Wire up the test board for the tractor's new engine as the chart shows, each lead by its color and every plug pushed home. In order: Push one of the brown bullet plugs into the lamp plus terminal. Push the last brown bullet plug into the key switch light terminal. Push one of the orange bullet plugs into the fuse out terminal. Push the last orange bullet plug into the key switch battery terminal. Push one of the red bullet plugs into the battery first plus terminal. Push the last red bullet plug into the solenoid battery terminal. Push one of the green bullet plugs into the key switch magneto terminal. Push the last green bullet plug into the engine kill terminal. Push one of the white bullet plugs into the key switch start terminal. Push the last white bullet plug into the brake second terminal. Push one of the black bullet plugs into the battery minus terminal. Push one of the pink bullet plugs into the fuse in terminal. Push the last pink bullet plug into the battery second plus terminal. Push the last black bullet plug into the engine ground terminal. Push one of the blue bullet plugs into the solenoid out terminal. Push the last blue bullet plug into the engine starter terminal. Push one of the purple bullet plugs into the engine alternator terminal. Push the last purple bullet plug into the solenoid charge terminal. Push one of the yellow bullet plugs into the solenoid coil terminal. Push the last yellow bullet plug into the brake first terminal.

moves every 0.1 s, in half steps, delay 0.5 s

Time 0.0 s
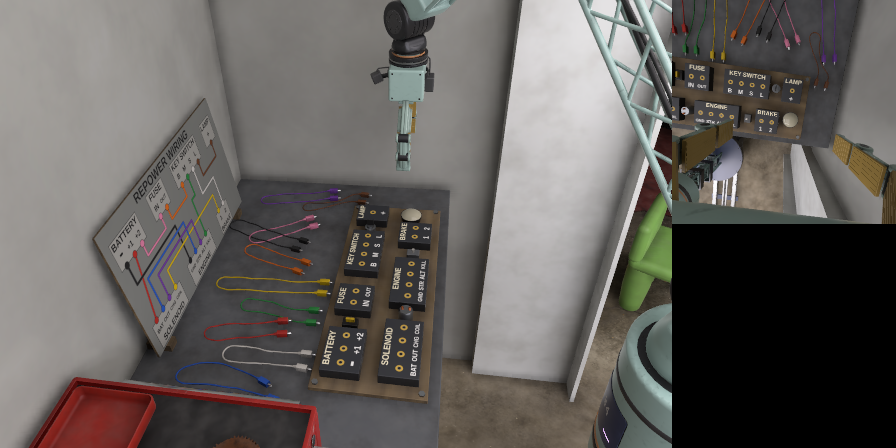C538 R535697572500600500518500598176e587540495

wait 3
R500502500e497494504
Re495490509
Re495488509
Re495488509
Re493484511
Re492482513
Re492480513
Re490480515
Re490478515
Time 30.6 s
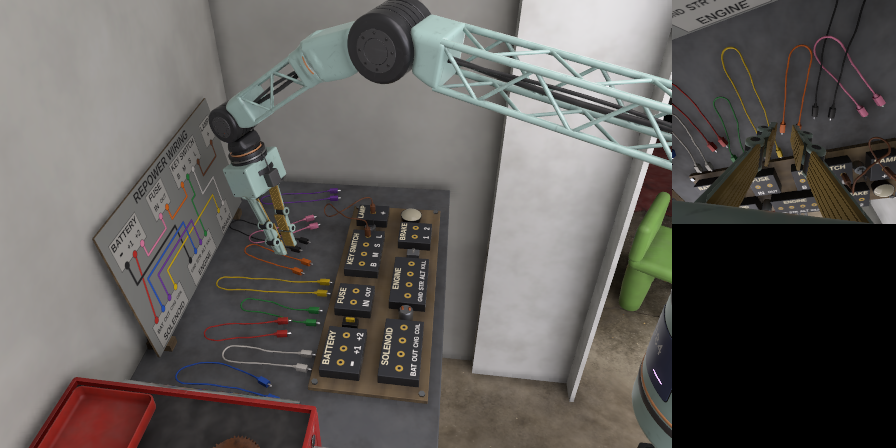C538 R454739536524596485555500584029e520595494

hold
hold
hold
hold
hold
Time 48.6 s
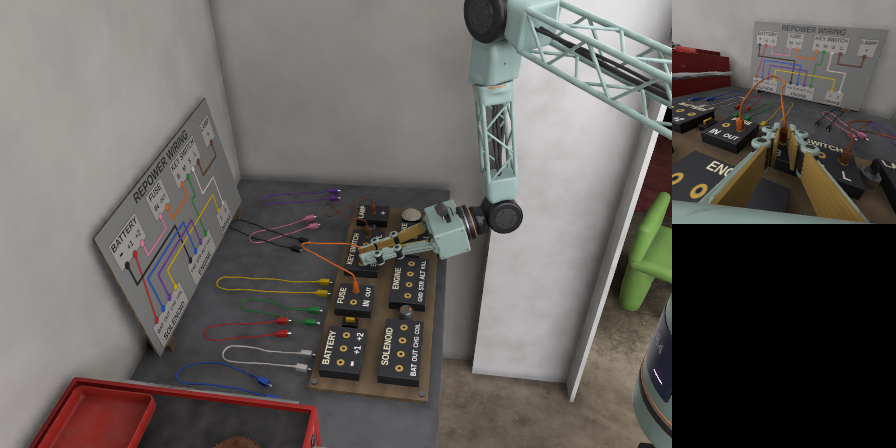C538 R508743527404528493492500600014e580603551

R498508500
R498506502500500498500
hold
hold
R500500500500500500500
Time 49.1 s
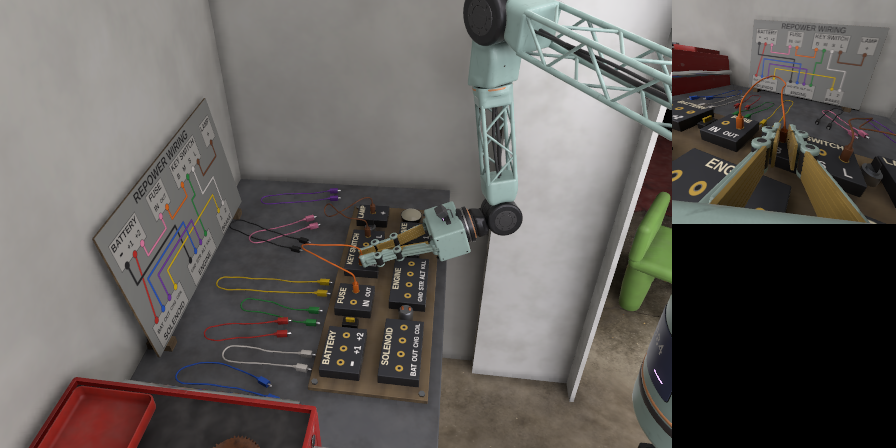C538 R508744527404528493493500600014e580605551

hold
hold
hold
R500500500500500500510
R500500500500500500508
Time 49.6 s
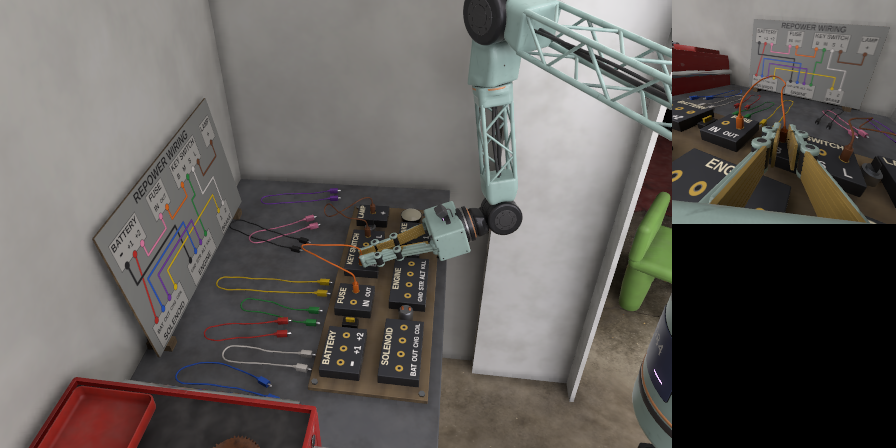C538 R508744527404528493492500600014e580604551

hold
hold
hold
R520492502502500498500
R545480505
R559450505
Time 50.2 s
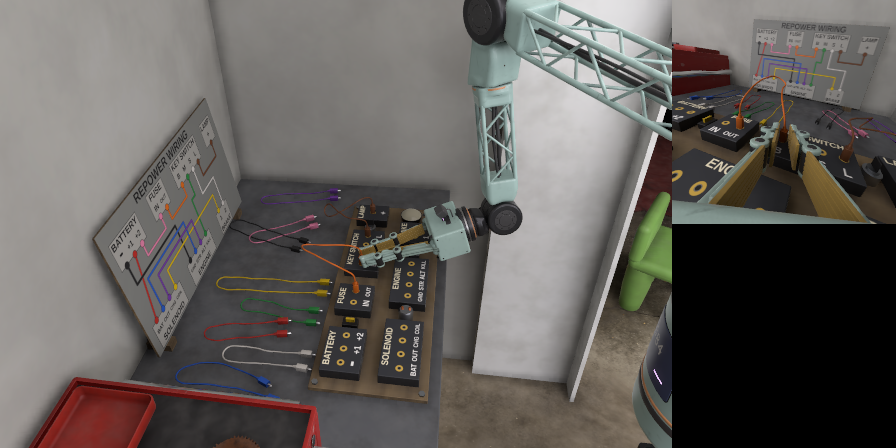C538 R508744527404528492492500600018e580604551

R555418505500498498500
R536406502503498492500
R514414500506498485500
R498422498508496481506
R494432497511496476500
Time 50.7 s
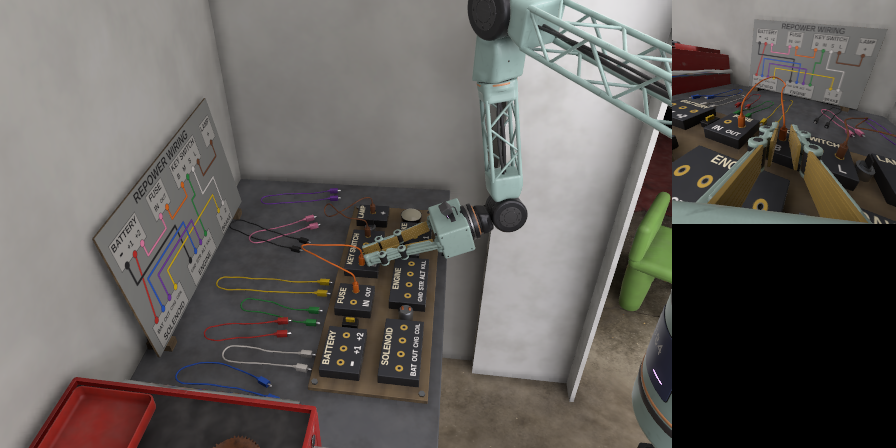C538 R513742527405529493493499600022e584602553

R494440497513496472500
R491448495515498470500
R487454492516496468500
R480458488518496464500
R474464485518496462500
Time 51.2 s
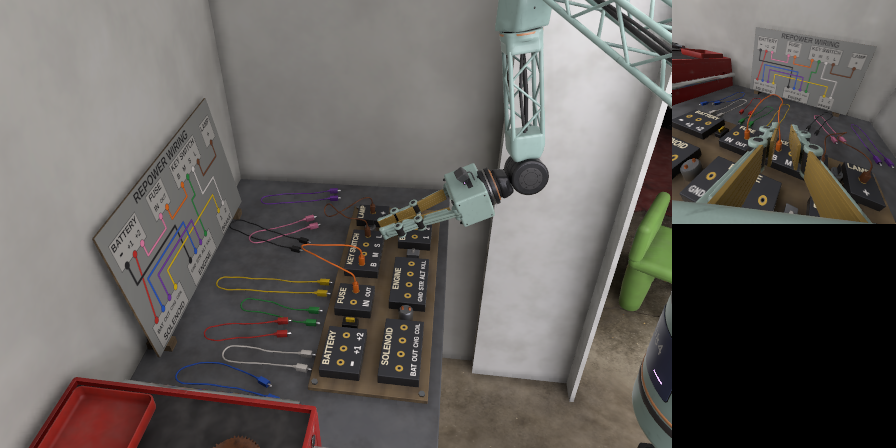C538 R521720528408538495493496600022e591571549

R465472478519496459500
R456480471519496459500
R445486464517496460500
R437492459514496462500
R432498456512496464500
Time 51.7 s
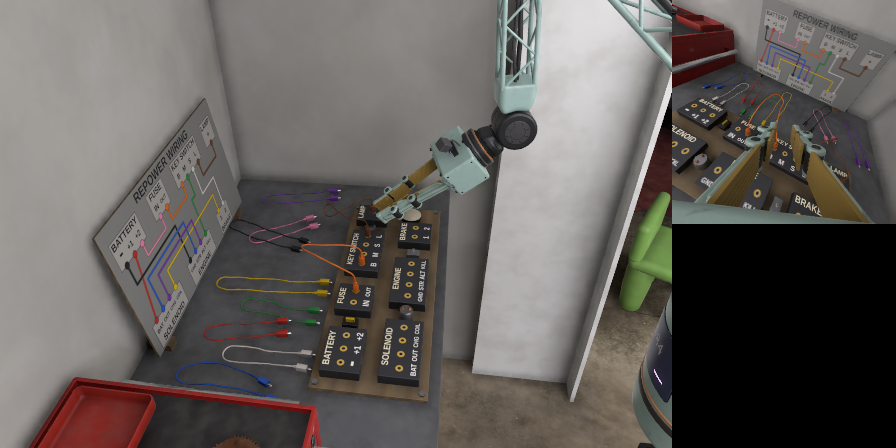C538 R518707526422562500487484598028e584536527

R426500453512498466500
R419500449512502468500
R415500446510504469500
R408504441506508467500
R402506437504512467500
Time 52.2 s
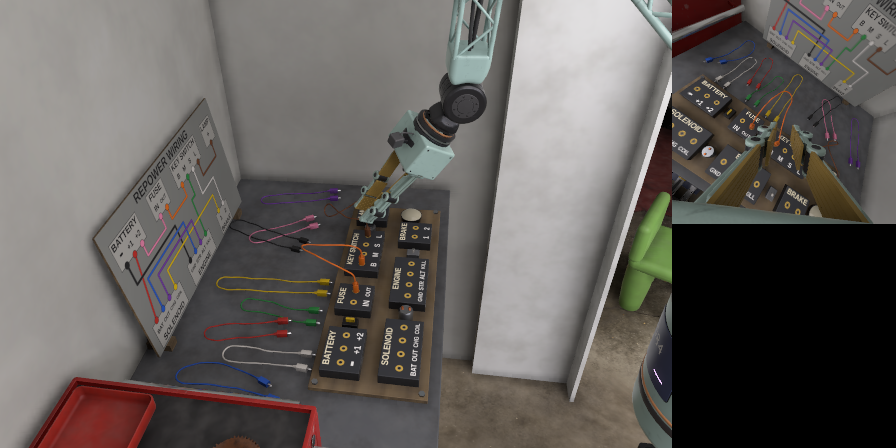C538 R506702518446584507475476594028e568515496

R394510438500516468500
R396524440498522468500
R406546441495524472500
R417560444491524477500
R430574454490522481500
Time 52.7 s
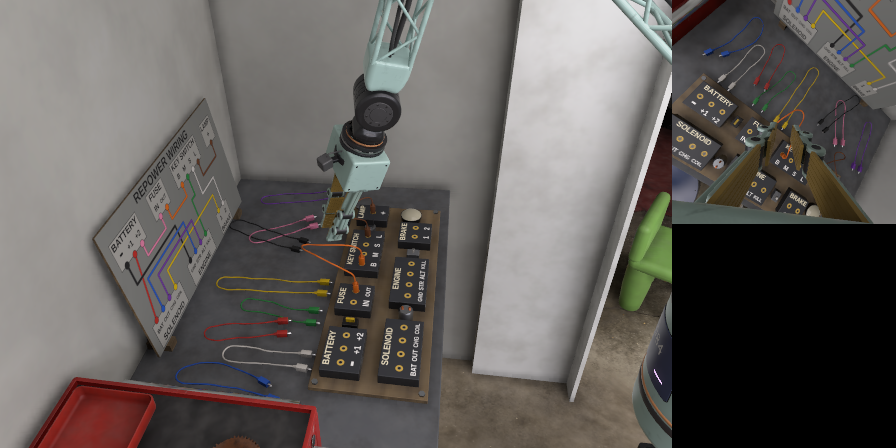C538 R485703504474595515470477592028e548514468

R441586463490518483500
R452594472490516487500
R461602477491516491500
R472600481493514495500
R483582490496508498500
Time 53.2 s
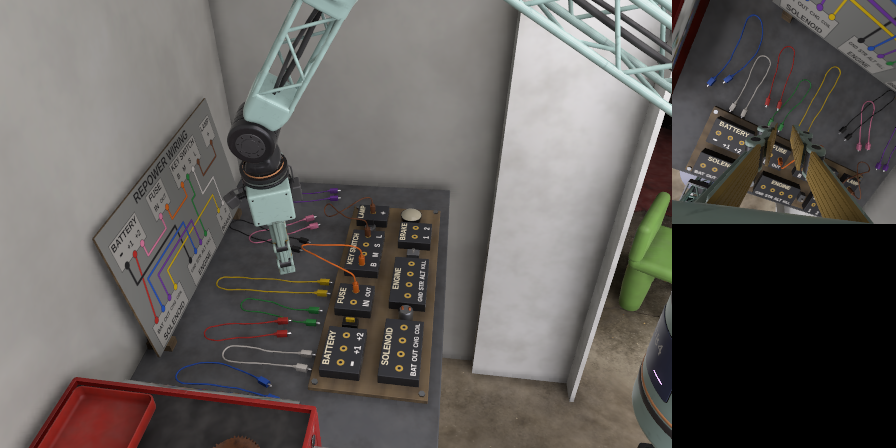C538 R459711487506599512484489598028e524536453

R494552499
R500524504
R500508504500500504500
hold
hold
